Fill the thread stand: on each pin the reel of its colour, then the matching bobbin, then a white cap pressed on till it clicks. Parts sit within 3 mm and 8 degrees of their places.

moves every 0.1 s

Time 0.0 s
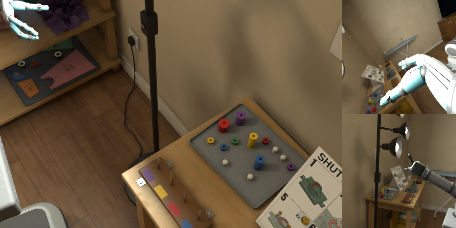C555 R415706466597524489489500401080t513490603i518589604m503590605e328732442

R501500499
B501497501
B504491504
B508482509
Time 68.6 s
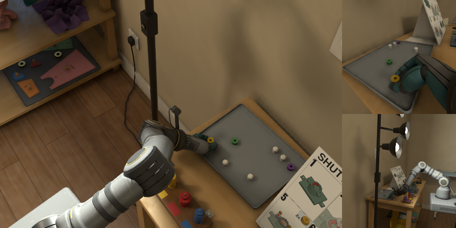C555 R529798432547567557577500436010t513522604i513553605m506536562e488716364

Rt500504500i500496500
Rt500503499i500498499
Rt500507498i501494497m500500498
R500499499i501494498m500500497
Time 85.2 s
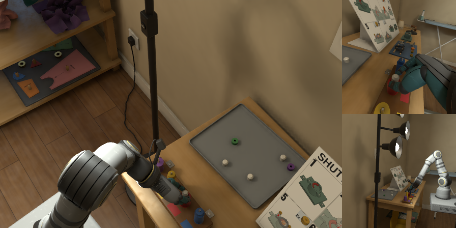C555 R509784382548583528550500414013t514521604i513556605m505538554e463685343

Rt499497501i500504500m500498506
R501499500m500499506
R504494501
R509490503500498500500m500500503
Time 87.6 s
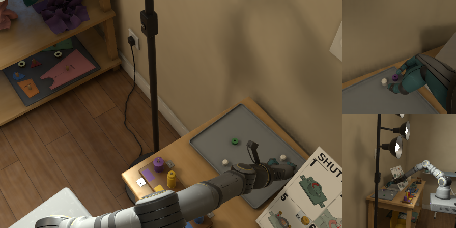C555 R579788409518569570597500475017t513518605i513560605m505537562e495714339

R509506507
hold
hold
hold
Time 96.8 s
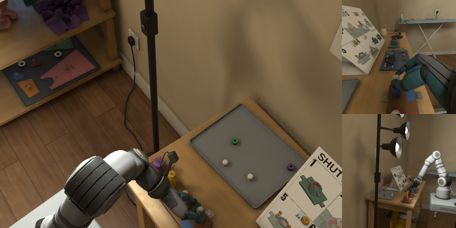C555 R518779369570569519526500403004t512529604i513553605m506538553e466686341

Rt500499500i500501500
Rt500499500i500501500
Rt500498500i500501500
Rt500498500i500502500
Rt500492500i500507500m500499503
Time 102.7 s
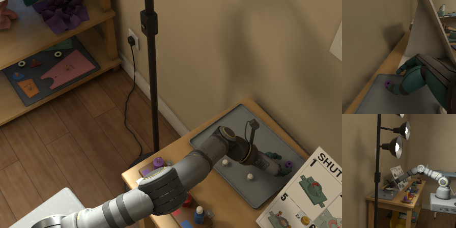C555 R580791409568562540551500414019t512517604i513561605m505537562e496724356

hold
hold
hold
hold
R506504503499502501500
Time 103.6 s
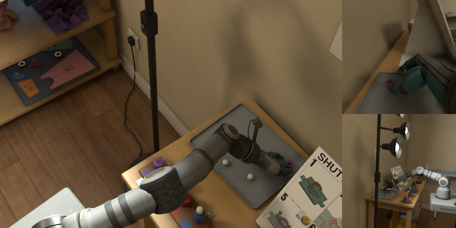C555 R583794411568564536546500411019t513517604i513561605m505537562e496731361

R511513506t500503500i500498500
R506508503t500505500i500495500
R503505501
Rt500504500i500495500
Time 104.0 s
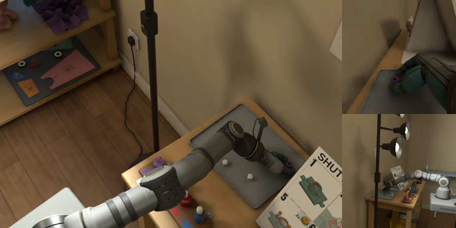C555 R586798412569565533543500410013t513521604i513557605m505537562e495739365

Rt500504500i500495500
Rt500504500i500495500
Rt500504500i500495500
Rt500501500i500498500
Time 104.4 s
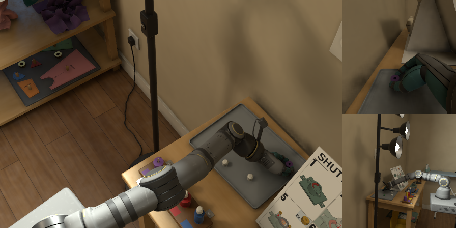C555 R586798413569565533543500410008t513524605i513553606m505537562e495739365

Rt500505499i501494498m500500499
R499499500t501509497i502491496m500500497
R497494500t501511496i502490496
R492488499t500512497i501490497m500500497
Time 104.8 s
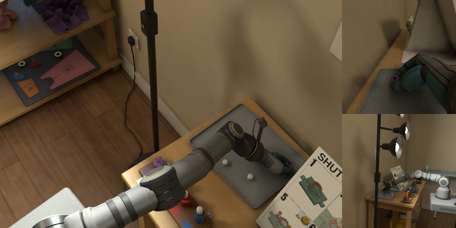C555 R586798413569564533543500410007t513525604i514551605m505537560e495739365

R481484499t501511497m500500497
R468481499500499500500
R452480499500497500500m500500497
R440479499500495500500
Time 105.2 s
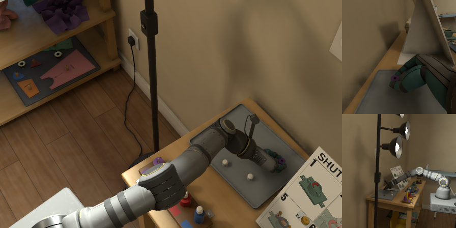C555 R578793413569564534544500410007t513525604i513552605m505537557e495728361

R431480498500493500500
R427481498499492500500m500500498
R425482497499491500500e481455484
R424483497499490500500
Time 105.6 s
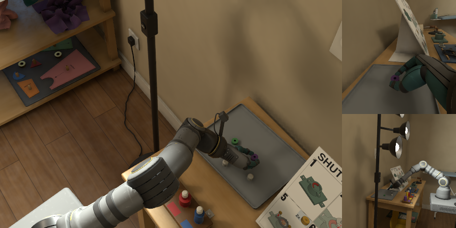C555 R556786412566564539551500414007t513525604i513552605m505537554e490712356

R424484497500490501500m500501498
R424484498500489501500
R424485497500490501500
R424485497499490500500e472471494
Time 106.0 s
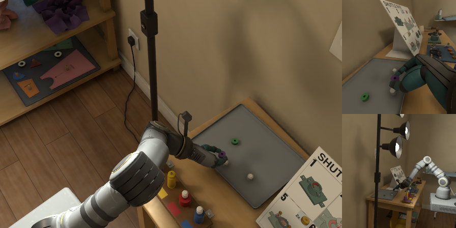C555 R532781411561564547561500421007t513525604i513552605m505538553e482700352

R423486496499490500500e472474496
R424487496500491500500
R427489495500492500500
R433491495500494500500
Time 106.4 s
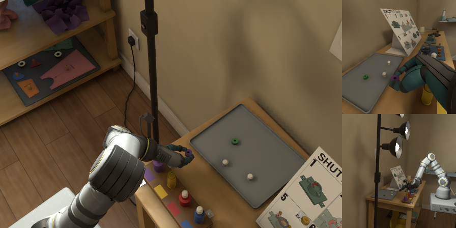C555 R508777410556564553568500427007t513525604i513552605m505538553e473692351

R442495495
R453499495
R468503496500499501500
R481506497
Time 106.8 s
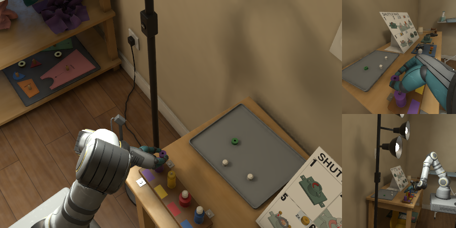C555 R492776408555564554571499429007t513525604i513552605m505538553e468690353

hold
hold
hold
hold
R501504500
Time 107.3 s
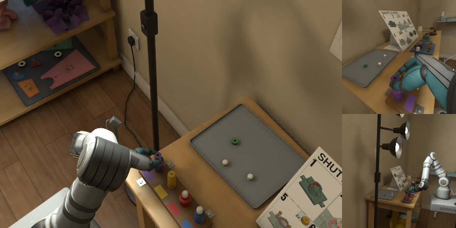C555 R490777407554564554571500430007t513525604i513552605m505538553e468690354

R501507500
R501508500
R501507500
R501506499
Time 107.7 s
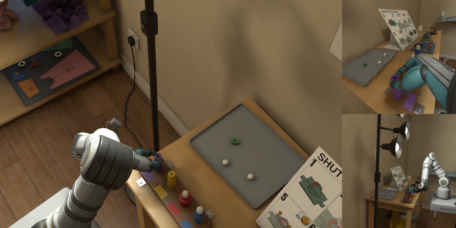C555 R490780407554564554571500430007t513525604i513552605m505538553e470692356

R501507499
R500509500
R500512500
R500512500
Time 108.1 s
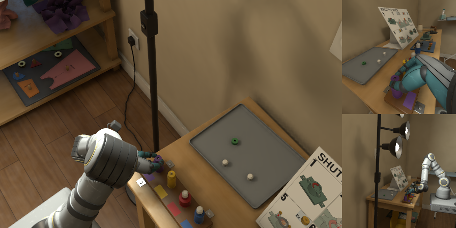C555 R490782407554564554571500430007t513525604i513552605m505538553e471694358

R501511500
R501507500
hold
hold
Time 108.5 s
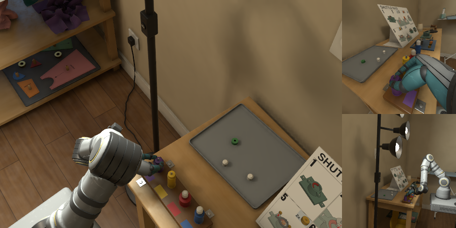C555 R490785407554564555571500430007t514525604i513552605m505538553e473696360

Rt499510497
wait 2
Rt500505499i501495499
R500500500t501500500i500500501
Rt500499500i500501500
Rt500498500i500501500
Rt500498500i500502499
Rt500497500i500503500
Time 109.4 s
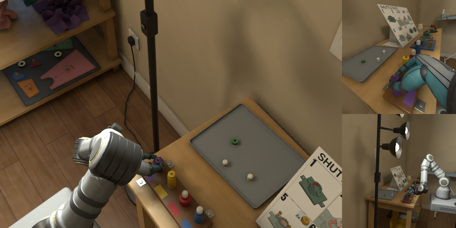C555 R490785407554564554571500430011t514523604i513554606m505538553e473696360

Rt500495500i500507500m500499504
Rt499496500m500500505
R501499499t499500500i500501500m500500505
R501493499t499500500i500500499m500500505e500497494
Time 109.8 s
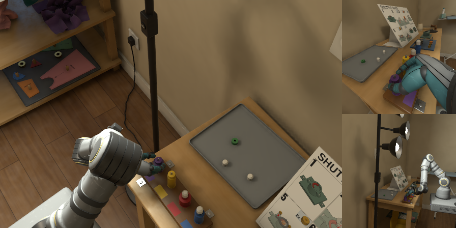C555 R490785407554564555571500430017t513519604i513560606m505538557e473696360

R502486499m500499504
R509477500499500500500i500501500m500499503
R519472501m500500502
R537478502499500501500
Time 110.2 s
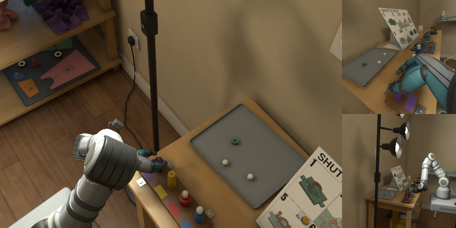C555 R492779407554564554571500430016t513519604i513560605m505536561e471692355

R553489502498500502500m500500501
R566503502498500503500
R571513500497499503500
R570519499e530519491
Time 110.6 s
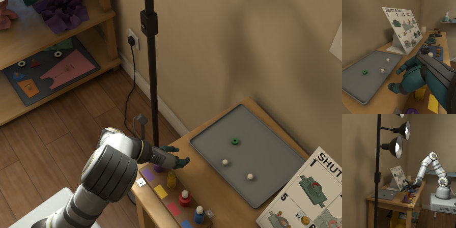C555 R509778409552567553571500429016t513519604i513560605m505537562e472691349

R567522497498499502500
R558523496
R548522495499500501500
R535519496
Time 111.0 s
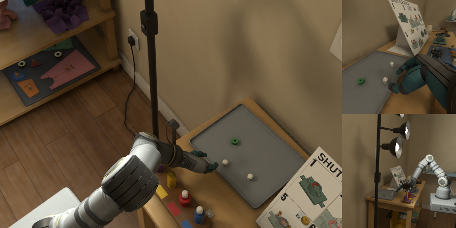C555 R528785408551569552571500430016t513519604i513560605m505537562e481698348

R523515498
R513510500
hold
hold
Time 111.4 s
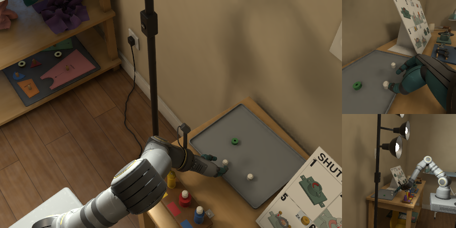C555 R534789408551569551571500430016t513519604i513560605m505537562e485701348

hold
hold
R504505504
R508511508
R512517511
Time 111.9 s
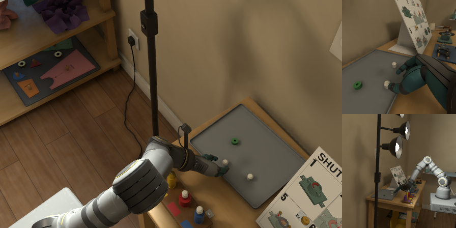C555 R535790409551569551571500430016t513519604i513560605m505536562e486703349

R513520512499500501500
R512518511
R509514508t500503500i500497500
R505509505t500505500i500495500
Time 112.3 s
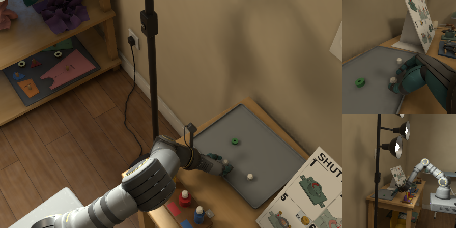C555 R539796413550570551571500430016t513520604i513560605m505537562e489708353

R502505502i500495500
Rt500504500i500495500
Rt500504500i500495500
Ri500495500
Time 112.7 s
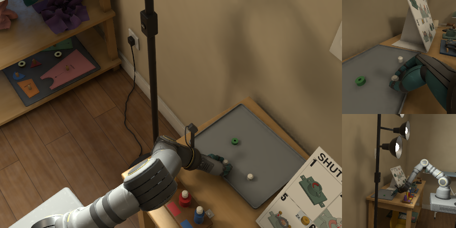C555 R539797413550570551571500430007t513525604i513554606m505537562e490710353

Rt499504500i500494500
Rt500502499i500496499
Rt500506498i501493497m500500499
Rt501511497i502490496m500500497
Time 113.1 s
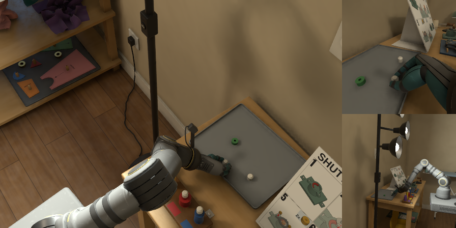C555 R539797413550570551571500430006t513525604i513551606m505537562e490710353

R500494500t501511497
R498487499t501512497m500500497
R490479499i501490497m500500497
R480474498e487480492
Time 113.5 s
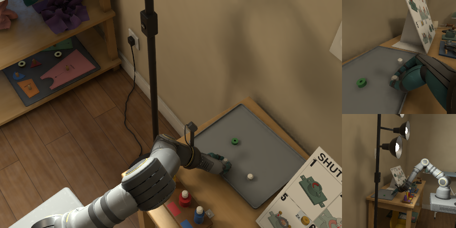C555 R538794413550570551571500430005t513526604i513551605m505537558e488707352

R466470497m500500497e482475491
R454469495500501500500
R444470494
R439473493t501510497m500500498
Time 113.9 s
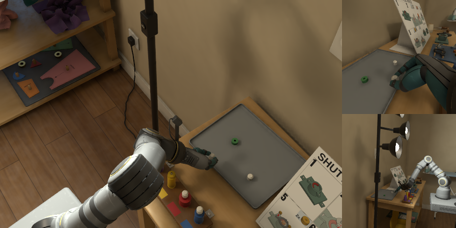C555 R526785412550570551571500430004t513527604i513551605m506537556e482699350

R436475493500500500500
R435478493
R437481493500500500500m500501498e471480500
R441484494e475485501
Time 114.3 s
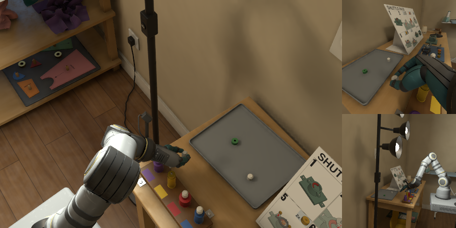C555 R506778409551569551571500430005t513527604i513551605m506537554e471690349

R449490495
R459496496
R472502497500500500500
R484505499
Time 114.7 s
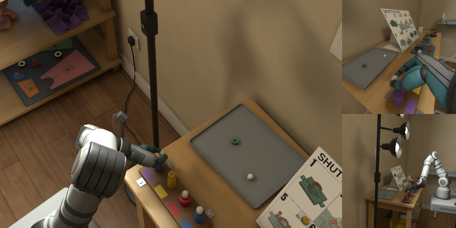C555 R492775408551569551571500430005t513527604i513551605m506538552e467688350

hold
R498503500
hold
hold
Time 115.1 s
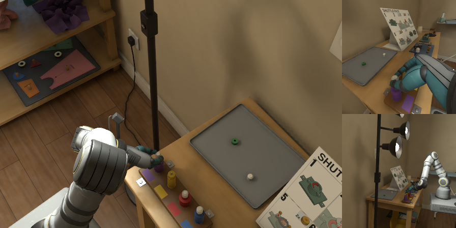C555 R490777408551569551571500430005t513527604i513551605m506538552e467689352

hold
R501503500
R501506499
R501508499
R501508499
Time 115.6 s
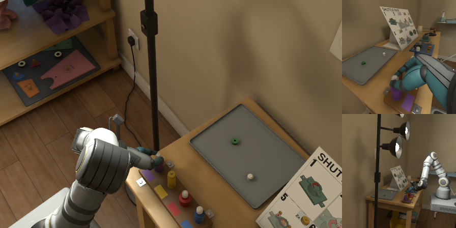C555 R490778407551569551571500430005t513527604i513551605m506538552e468690353

R500507500
R500506500
R500506500
R501506500
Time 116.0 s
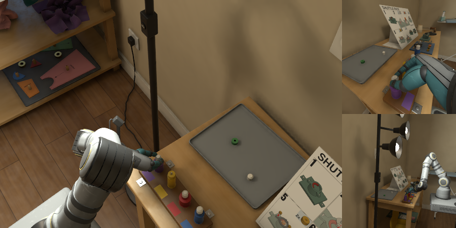C555 R490780407551569551571500430005t513527604i513551605m506538552e470691355

hold
hold
hold
hold
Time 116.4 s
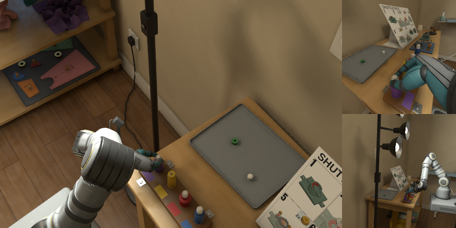C555 R490781407551569551571500430005t514527604i513551605m506538552e470692355

R501502500t501517494i503483494m500500501
R501503500t502525489i505476488
R501505500i505475488
R501506500t502526489i505474488
R501508500
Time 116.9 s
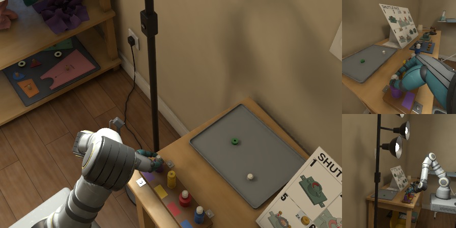C555 R490782407551569551571500430004t515528604i513551605m506538553e471692356

R501508500t500526489m500500499
R501507500
hold
R500501499
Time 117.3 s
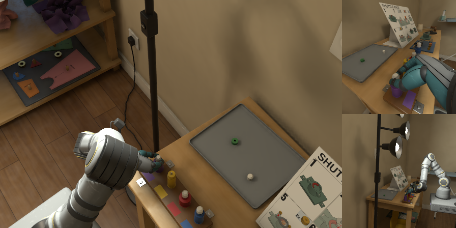C555 R490783408551569551571500430002t516529604i514549605m506538552e472693357

R498496498
R499493498
R499492498
R499493498
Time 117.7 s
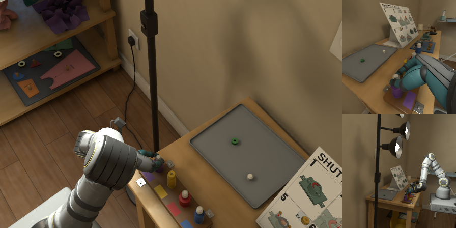C555 R491782408551569551571500430002t514529604i513549605m506538552e471693356

hold
hold
hold
R498498497t500513495i502487495
R498501497t501500500i500499500
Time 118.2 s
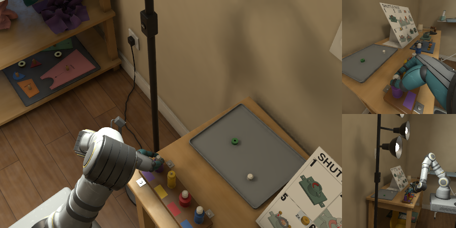C555 R491782408551569551571500430003t513528604i513550605m506538552e471692356

Rt500499500i500501500
Rt500499500i500501500
Rt499499499i500501499
R500500499t499498499i500502499
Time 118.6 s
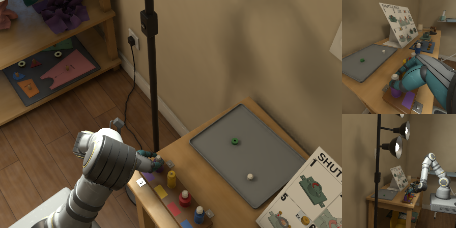C555 R490782407551569551571500430007t514525604i513553605m506538552e471692356

Rt499493499i500508499m500499504
Rt499492500i500509500m500499503
Rt500495500i500506500m500499507
R501499500i500501500m500499506
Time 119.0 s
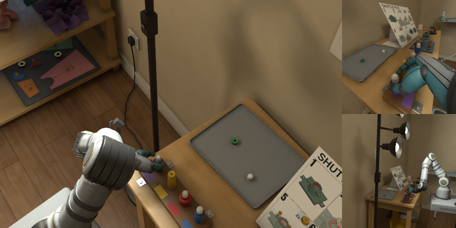C555 R490782407551569551571500430017t513518604i513561605m506536558e471692356

R501493500m500500505
R503487499m500500503
R511480498500501500500e489487482
R522478496e488486477
